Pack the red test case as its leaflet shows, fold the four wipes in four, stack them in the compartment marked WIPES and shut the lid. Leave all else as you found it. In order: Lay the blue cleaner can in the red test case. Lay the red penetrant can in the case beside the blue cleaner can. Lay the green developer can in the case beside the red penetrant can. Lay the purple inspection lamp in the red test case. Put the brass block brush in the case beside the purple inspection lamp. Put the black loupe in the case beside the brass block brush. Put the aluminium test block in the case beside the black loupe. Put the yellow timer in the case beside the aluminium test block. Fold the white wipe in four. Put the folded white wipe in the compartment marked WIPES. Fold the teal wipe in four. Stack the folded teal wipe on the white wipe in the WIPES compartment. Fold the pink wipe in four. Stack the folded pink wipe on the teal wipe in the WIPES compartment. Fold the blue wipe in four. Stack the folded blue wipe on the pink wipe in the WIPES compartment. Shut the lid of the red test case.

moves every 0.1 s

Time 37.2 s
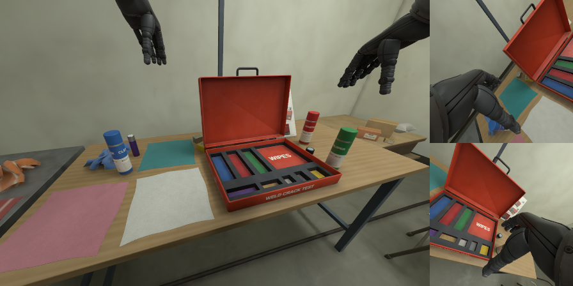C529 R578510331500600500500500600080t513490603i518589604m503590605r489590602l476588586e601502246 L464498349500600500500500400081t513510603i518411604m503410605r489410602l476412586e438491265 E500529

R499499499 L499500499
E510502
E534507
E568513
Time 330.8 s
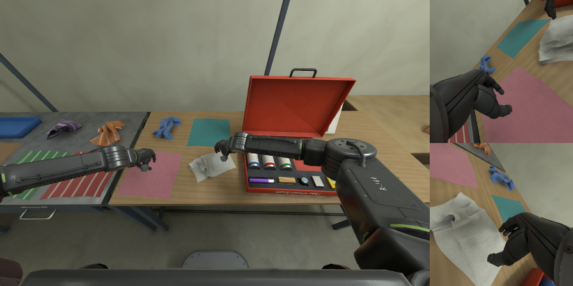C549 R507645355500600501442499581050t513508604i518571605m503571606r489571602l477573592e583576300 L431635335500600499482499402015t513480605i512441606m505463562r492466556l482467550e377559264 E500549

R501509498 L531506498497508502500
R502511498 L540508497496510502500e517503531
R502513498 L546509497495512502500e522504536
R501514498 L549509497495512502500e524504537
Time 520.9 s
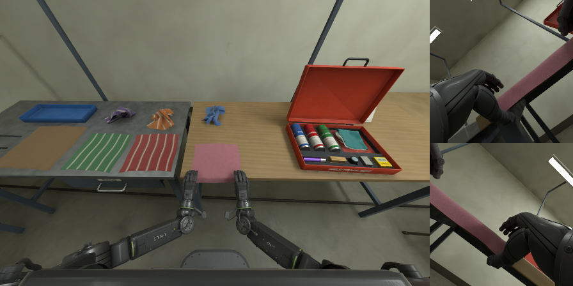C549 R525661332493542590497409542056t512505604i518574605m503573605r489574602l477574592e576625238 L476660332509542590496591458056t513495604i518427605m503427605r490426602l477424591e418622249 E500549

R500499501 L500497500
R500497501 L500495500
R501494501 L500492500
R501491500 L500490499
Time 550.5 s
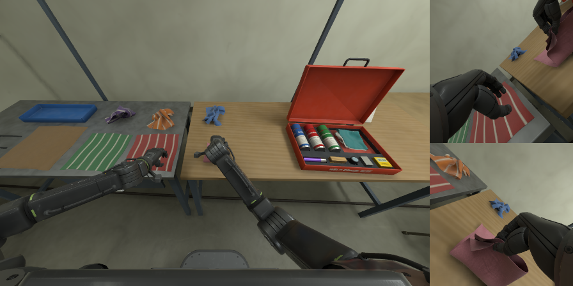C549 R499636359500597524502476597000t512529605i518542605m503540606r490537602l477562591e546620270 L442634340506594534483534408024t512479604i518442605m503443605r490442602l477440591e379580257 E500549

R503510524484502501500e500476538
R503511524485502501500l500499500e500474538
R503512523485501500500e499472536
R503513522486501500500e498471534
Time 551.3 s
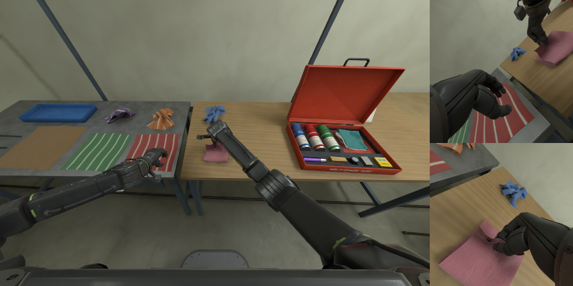C549 R500646373500599489504511599000t512529605i518542605m503540606r490537602l476560591e544602292 L442634340506594534483534408024t512479604i518442605m503443605r490442602l477440591e379580256 E500549

R503518517491501501500e482465523
R502516514492501501500e478466519 L501499499
R502513511494501501500e476468515
R503508507e480476511
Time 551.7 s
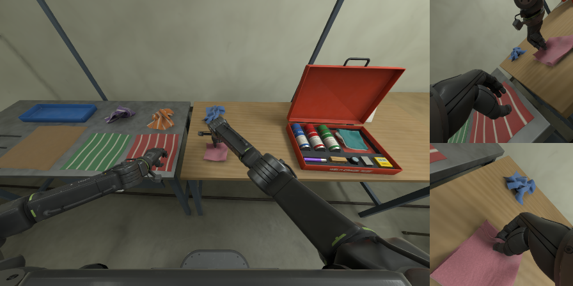C549 R500651377499598481505519598000t512529605i518542605m503540606r490537602l476559591e538591298 L442633340506594533483534408024t512479604i518442605m503443605r490442602l477440591e379580256 E500549

R503504503499501500500
hold
hold
R501499498500500500500
hold
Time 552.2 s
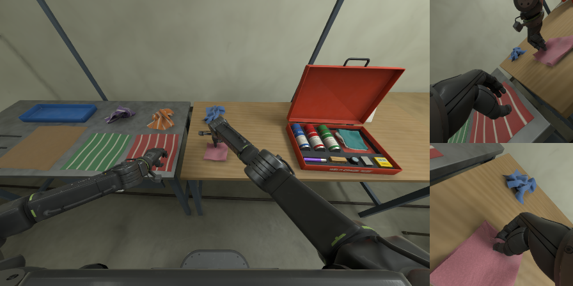C549 R500652379499598480506520598000t512529605i518542605m503540606r490537602l476559591e535588299 L442633340506594534483534408024t512479604i518442605m503443605r490442602l477440591e379580256 E500549

hold
hold
Rt501508497i500498499m500502499r499507501l501501500
Rt501495499i500512501m500510499r499517502l500504500
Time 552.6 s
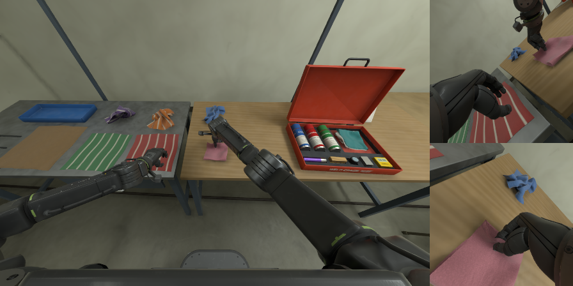C549 R500652379499598479506521598000t512530605i518542605m503541606r490538602l477560591e535588299 L442634340506594533483534408024t512479604i518442605m503443605r490442602l477440591e379580256 E500549

Rt501486499i500520500m500519499r499523501l500506500
Rt500484500i499519500m500521500r500516500
Rt500489500i500512499m500514500r501508499
Rr501506499
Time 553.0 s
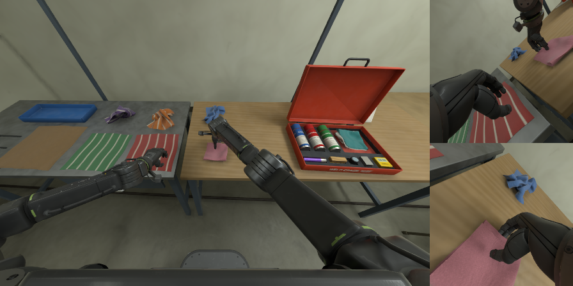C549 R500652378499598479506521598034t513516604i518562605m503563605r490560603l477565591e535588299 L442634340506594533483534408024t512479604i518442605m503443605r490442602l477440591e379580256 E500549

Rt500499500i500502500
hold
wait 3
R502498499
R502497499502500500500e505499503
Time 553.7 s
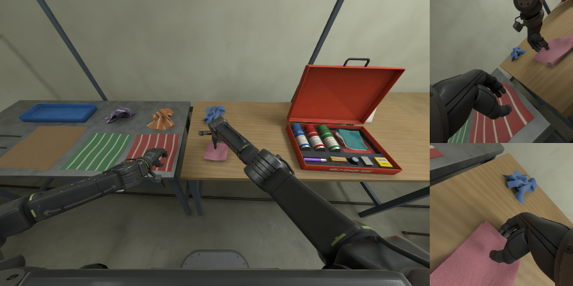C549 R500652379499598479506521598036t513515604i518564605m503564605r490564602l477565591e535588299 L442634340506594533483534408024t512479604i518442605m503443605r490442602l477440591e379580256 E500549

R501497499504500500500e510501502
R502497500506500500500e512505502
R502496501506500500500
R502495502507500500500
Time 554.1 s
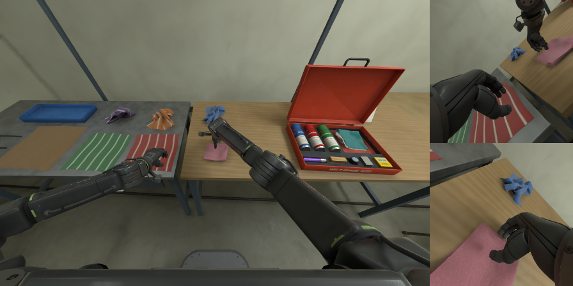C549 R501651380499599485506515599036t513515604i518564605m503564605r490564602l477565591e539589300 L442634340506594533483534408024t512479604i518442605m503443605r490442602l477440591e379580256 E500549

R501494503508500499500e511503500
R501492503509500500500e513502501
R501490503508500500500e512500502
R501488503508500500500e511500501
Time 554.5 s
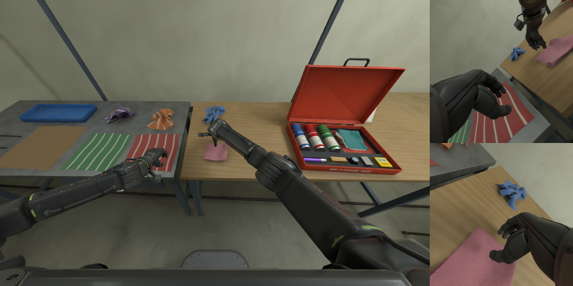C549 R501649381500600495506505600036t513515604i518564605m503564605r490564602l477565591e544590300 L442634340506594534483534408024t512479604i518442605m503443605r490442602l477440591e379580256 E500549

R501487502507500500500
hold
hold
R501498499501500500500
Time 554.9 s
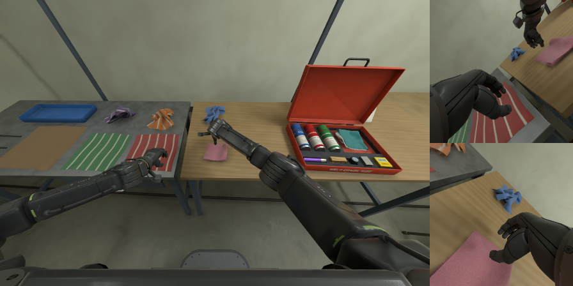C549 R501646382500600500506500600036t513515604i518564605m503564605r490564602l477565591e546590300 L442634340506594533483534408024t512479604i518442605m503443605r490442602l477440591e379580256 E500549

hold
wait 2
R502500494
R502502490500499500500
R503504484
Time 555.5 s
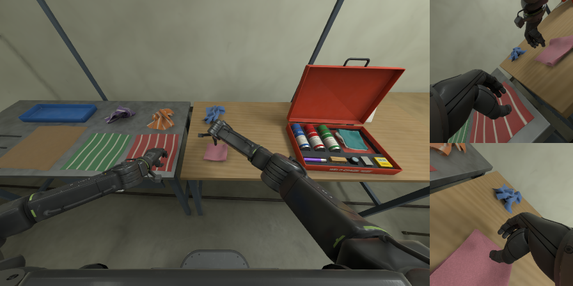C549 R501647381500600500506500600036t513515604i518564605m503564605r490564602l477565591e548591299 L442634340506594533483534408024t512479604i518442605m503443605r490442602l477440591e379580256 E500549

R503506482500499500500
R503510483501499500500
R503513487501499500500
R502514492
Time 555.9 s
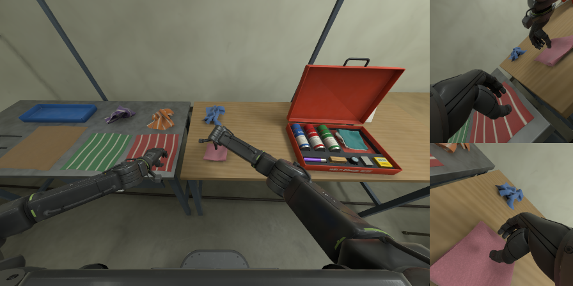C549 R502650376500600501505499600036t513515604i518564605m503564605r490564602l477565591e552595297 L442634340506594533483534408024t512479604i518442605m503443605r490442602l477440591e379580256 E500549

R502514496
R501512498
R501511498
R501509498
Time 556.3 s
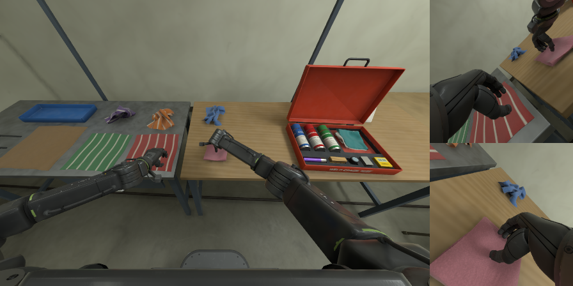C549 R502654375500600501504499600036t513515604i518564605m503564605r490564602l477565591e551597296 L442634340506594533483534408024t512479604i518442605m503443605r490442602l477440591e379580256 E500549

R501507498
R501504496
R501502492
R501502488500499500500
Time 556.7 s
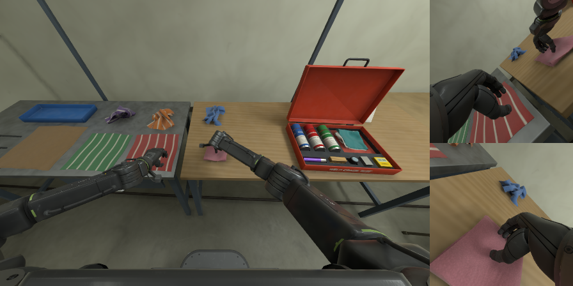C549 R502656374500600501504499600035t513516604i518564605m503564605r490564602l477565591e551598295 L442634340506594534483534408024t512479604i518442605m503443605r490442602l477440591e379580257 E500549

R502502484
R502502480500498500500
R502502477t500498500
R502502476e517508493
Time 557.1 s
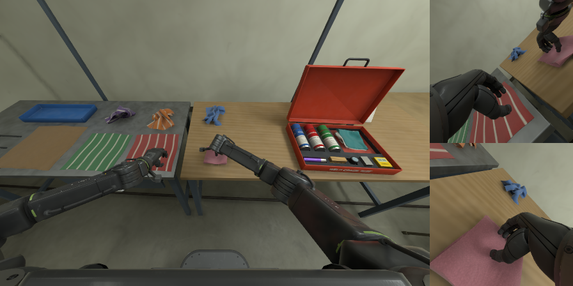C549 R502656369500600502503498600035t513516604i518564605m503564605r490564602l477565591e556601293 L442634340506594534483534408024t512479604i518442605m503443605r490442602l477440591e379580257 E500549

R502502475499498500500e516507493
R502502475t500497501m501499500e516507492
R502502475e515507491
R502502475500498500500
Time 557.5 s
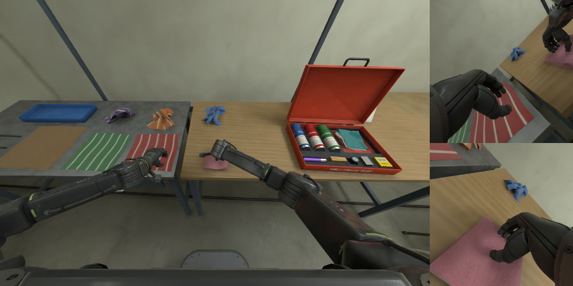C549 R502656362500600502501498600035t513516605i518564605m504564605r490564602l477565591e561603291 L442633340506594533483534408024t512479604i518442605m503443605r490442602l477440591e379580257 E500549

R502502475m500498500
R502502475500498500500t500496500
R502503474
R502502475499498500500
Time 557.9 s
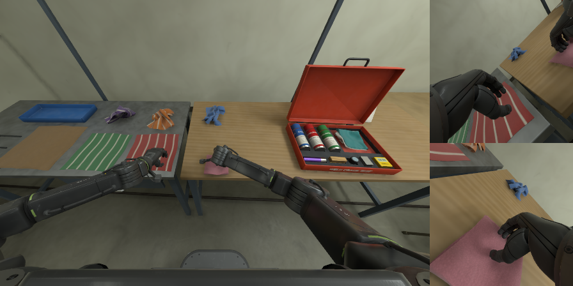C549 R502656354500600502499498600035t513516604i518564605m504563605r490564602l477565591e566605288 L442633340506594534483534408024t512479604i518442605m503443605r490442602l477440591e379580257 E500549

R502502475
R502502477t500496501m499500501
R501502479500499500500
R502502482500499500500
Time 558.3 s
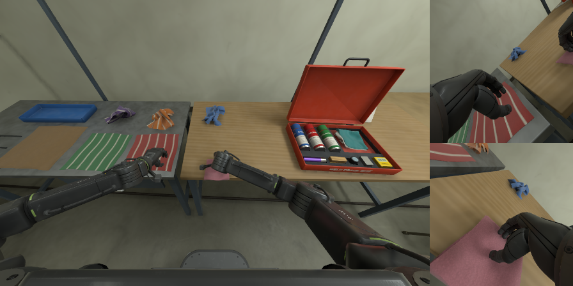C549 R502655348500600502498498600036t512515605i518564605m503563605r490564602l477565591e569607285 L442633340506594534483534408024t512479604i518442605m503443605r490442602l477440591e379580257 E500549

R502502486t500497500
R501500490
R501496494
R501491497
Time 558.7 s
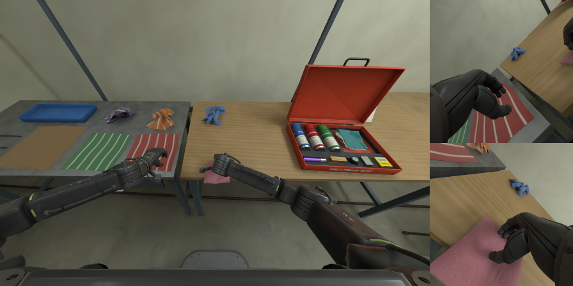C549 R502655344500600502497498600038t512513605i518564605m503563606r490564602l477565591e570608283 L442633340506594533483534408024t512479604i518442605m503443605r490442602l477440591e379580257 E500549

R501486498t501500500m501501500
R501483499t500502500e504493506
R501482499t500503500
R501484499
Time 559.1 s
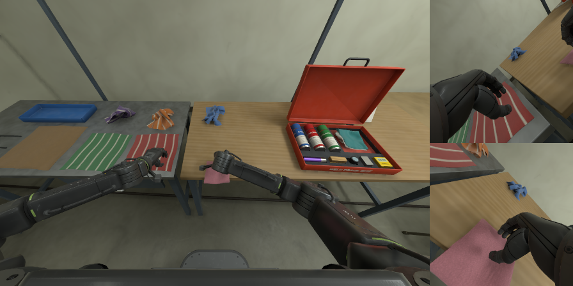C549 R503650344500600502497498600037t513514605i518564605m504564606r490564602l477565591e572606285 L442633340506594534483534408024t512479604i518442605m503443605r490442602l477440591e379580257 E500549

R500487499
R501491499
hold
hold
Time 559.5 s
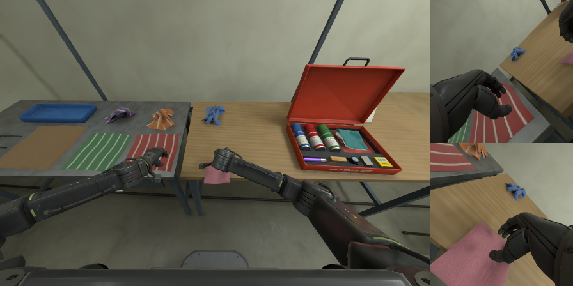C549 R503647344500600501497499600036t513515605i518564605m504564606r490564602l477565591e572605285 L442633340506594533483534408024t512479604i518442605m503443605r490442602l477440591e379580257 E500549

hold
hold
R501499495504500500500t500495500i500505500m500505500r500505500l501504500
R500498490508500500500t500490500i500510500m500510500r500510500l501508501
R500497483513500500500
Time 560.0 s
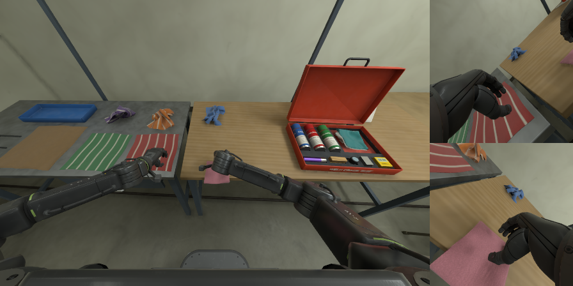C549 R503647343500600505497495600046t513511605i518569605m504569606r490569602l477570592e573606285 L442633340506594533483534408024t512479604i518442605m503443605r490442602l477440591e379580256 E500549

R500496478517501501500
R500495475519501501500l500502499
R500495473521501501500e506521469
R500496473521501501500e503525462
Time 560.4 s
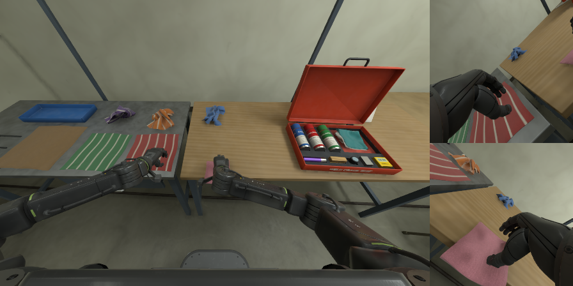C549 R502645336500596528498472596056t513505605i518574605m504574606r490574602l478573592e576610278 L442633340506594533483534408024t512479604i518442605m503443605r490442602l477440591e379580257 E500549

R501497472522501501500e501527457
R501499473522501500500e500524457
R501503473522501500500e499522457
R500507474522501500500e498519456
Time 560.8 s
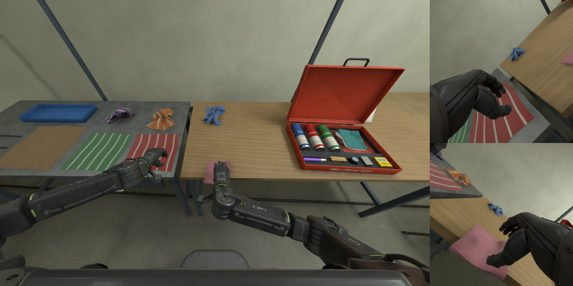C549 R502645329499588547499453588056t513505605i518574605m504574606r490574602l478572592e576618265 L442633340506594533483534408024t512479604i518442605m503443605r490442602l477440591e379580257 E500549

R500511474522500500500e497517456
R500513475522500500500e496515458
R500514476521500500500e494512461
R500515478521500500500e492510465
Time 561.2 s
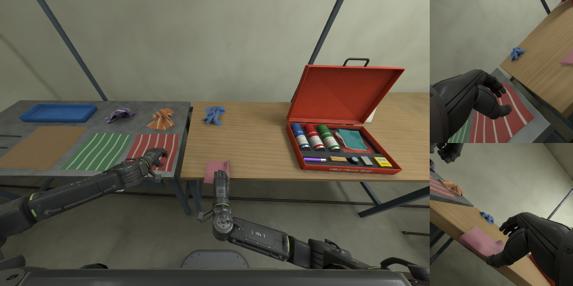C549 R502648322500574567500433574056t513505605i518574605m504574606r490574602l478572592e575624251 L442634340506594533483534408024t512479604i518442605m503443605r490442602l477440591e379580257 E500549

R500517481520500500500e490508470 L501499499
R500519487519500500500e487508477
R500521494517500501500e484507483
R501521500516499501500e481506489
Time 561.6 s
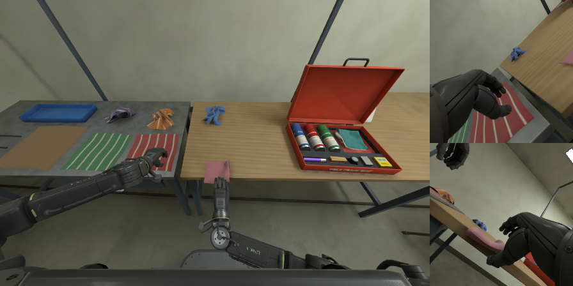C549 R502654318500556583500417556056t513505605i518574605m504574606r490574602l478572592e571626242 L442633340506594533483534408024t512479604i518442605m503443605r490442602l477440591e379580257 E500549

R501521503515499500500e479505494
R500518506512499500500e479504499
R501515509509500500500e481503503
R500509513506500500500e485502505
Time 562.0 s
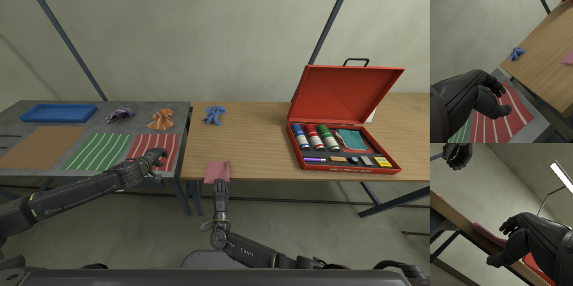C549 R502660321499544590500410544056t513505605i518574605m504574606r490574602l478572592e564628241 L442634340506594533483534408024t512479604i518442605m503443605r490442602l477440591e379580257 E500549

R501504515e489501506
R501501517e492500507
R501499517
R501499518
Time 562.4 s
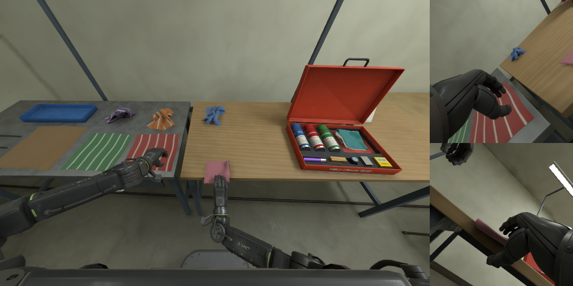C549 R502661326499542591500409542056t513505605i518574605m504574606r490574602l478572592e561628243 L442634340506594534483534408024t512479604i518442605m503443605r490442602l477440591e379580257 E500549

R501499517
R501500514
R501500511
R501499507
